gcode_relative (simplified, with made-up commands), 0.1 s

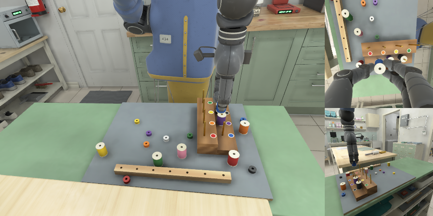R 607 270 179, -4 -1 -100, -100 -5 4, 18, tips 0 -21 176, 15 20 178, -15 19 177. Camera 1079 272 509, -73 -30 -61, -32 94 -9

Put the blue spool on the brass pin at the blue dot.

G91 G1 X1.1 Y8.2 Z-1.0 A-0.1 B-0.3 C0.3 S3.3
M100 (thumb) 0.0 -1.8 0.9
M100 (index) 0.0 0.9 0.9
M100 (middle) 0.0 1.8 0.9
